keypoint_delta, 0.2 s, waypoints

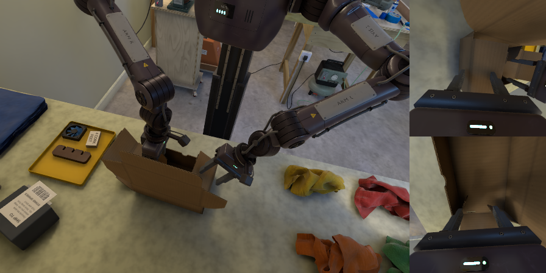R -76 659 476, 0 100 1, -26 1 -96, 70. L 98 639 417, -56 83 2, -81 -55 21, 59. Base. Camera 741, 9 74 67, 99 -12 0

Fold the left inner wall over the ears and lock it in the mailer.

R500508503503502501499500493 L464506529531533445556501438 B500501500
